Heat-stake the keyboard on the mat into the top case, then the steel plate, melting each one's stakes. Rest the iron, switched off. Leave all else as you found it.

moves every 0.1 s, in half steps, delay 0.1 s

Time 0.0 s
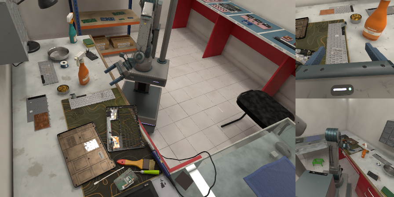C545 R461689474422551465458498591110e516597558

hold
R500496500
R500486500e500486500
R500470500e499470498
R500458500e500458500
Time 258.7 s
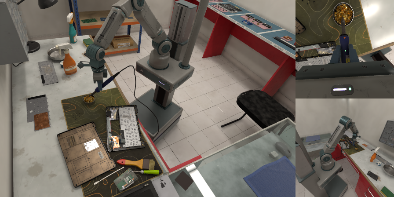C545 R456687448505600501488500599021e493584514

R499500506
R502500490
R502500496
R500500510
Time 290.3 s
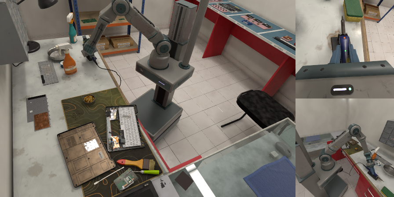C545 R411708568479563575584472547021e473597528

R500502500500496500500
R503502500500496500500
hold
R503502500500498500500
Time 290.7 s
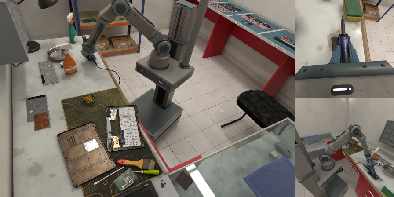C545 R411708568477563574583473549021e474597528

hold
hold
hold
hold
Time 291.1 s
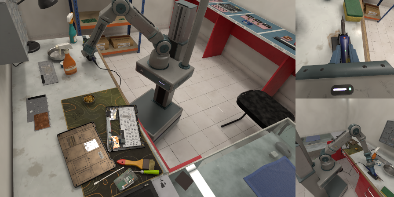C545 R411708568477563574583473549021e474596528

R501502502500500500510
R501502502500500500504
hold
hold
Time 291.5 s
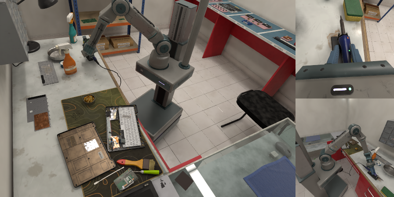C545 R411708568477563574583473549025e474596528

R500500500500500500513
hold
hold
hold
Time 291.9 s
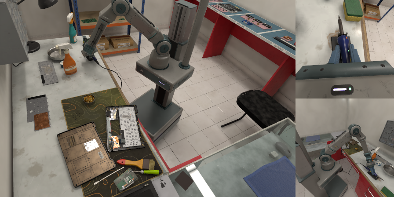C545 R411708568477563574583473549025e474596528

hold
hold
R500498500
R499490496
